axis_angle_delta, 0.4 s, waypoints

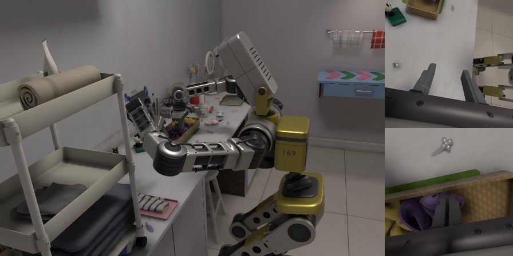R 525 -294 814, 0 -5 -100, 2 100 -5, 4. L 434 126 972, -4 -65 -76, -100 2 4, 49. Base. Camera -159 1219 1492, 35 -86 -37, -93 -36 -6

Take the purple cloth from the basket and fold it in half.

right position: 1.3 1.5 14.4; rotation: 0.12 -0.27 -0.95 26.8; gripper: 0.6
base: 0.0 0.0 0.0
